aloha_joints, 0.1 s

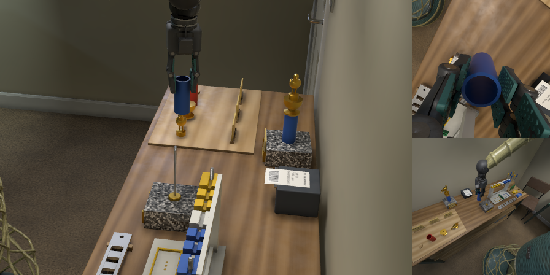R joints 146 38 23 119 122 53 -35, 633 -270 300, 0 1 -100, 98 -18 0, 37. Torso joints 733. Camera 192 -1682 940, 30 83 -47, 95 -32 4
[2.552, 0.661, 0.398, 2.085, 2.122, 0.930, -0.605, 0.33, 0.733]

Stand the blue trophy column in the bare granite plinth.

[2.630, 0.735, 0.319, 2.109, 2.102, 0.971, -0.624, 0.24, 0.732]
